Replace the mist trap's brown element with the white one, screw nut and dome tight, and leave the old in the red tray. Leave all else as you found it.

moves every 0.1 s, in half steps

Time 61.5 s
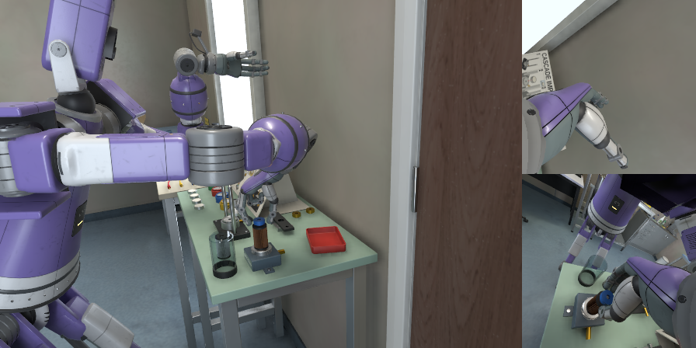C516 R486586453500600499404501527034t515522624i524571625m507572625r490540565e472530393 L495491539595497469469472409096t515512623i521394624m504394625r487393622e428558545

R500500500502604500500
R500500500502604500500e489494395
R498500500502604500500
R498498500502602500500
R498498500502594500500e480462432
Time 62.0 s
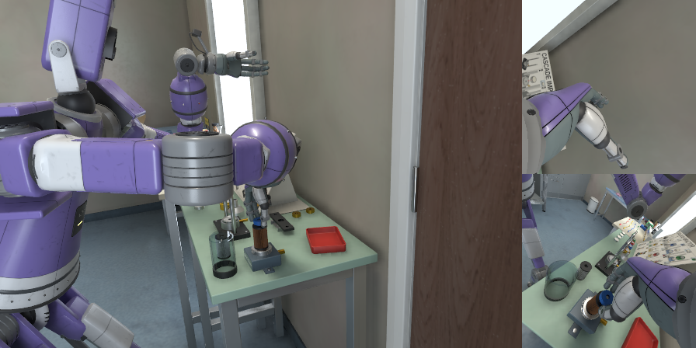C516 R486586453500600499466501594034t515522624i524571625m507572625r490540566e469528367 L495491539595497469469472409096t515512623i521394624m504394625r487393622e428558545

R500498500502586498500e485434458
R500500500500578498500
R498500500502572500500
R498500500502566500500e492452498
R496500499500566502500e497500493
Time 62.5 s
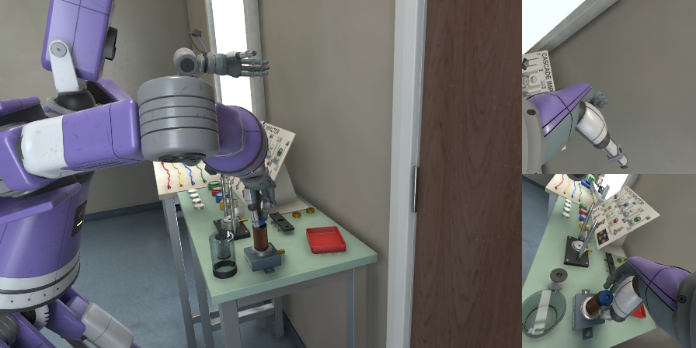C516 R486586453500600499532501595034t515522624i524571625m507572625r490540566e466511361 L495491539595497469470472409096t515512623i521394624m504394625r487393622e428558545

R498500500500574502500e503536495
R502500500500584500500
R503498503500590498500
R503498503500598498500
R502500502500604498500e523516579
